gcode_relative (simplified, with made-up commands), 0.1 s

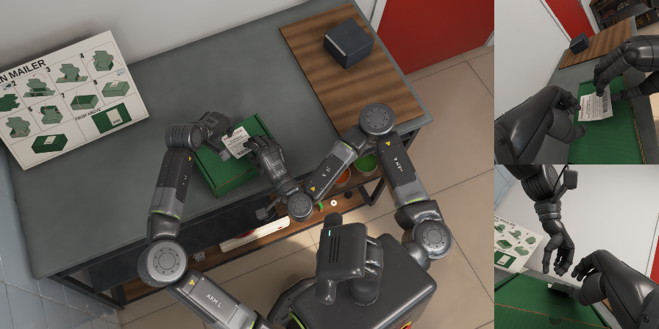R 538 -21 994, 84 9 -53, 53 -20 82, 18, tips 15 30 124, 21 62 125, 4 62 125, -13 62 122, -27 65 109. L 610 20 991, 1 -7 -100, -42 91 -7, 30, tips 15 -24 125, 21 -69 125, 4 -69 126, -12 -70 121, -28 -72 109. Base. Camera 30 275 2191, 36 -20 -91, -56 -83 -4

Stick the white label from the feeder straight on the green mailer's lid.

T1 G91 G1 X-1.9 Y0.3 Z-5.6 A0.0 B0.0 C0.0 S17.6
T2 G91 G1 X2.1 Y-10.2 Z-5.0 A0.0 B0.0 C0.0 S29.6
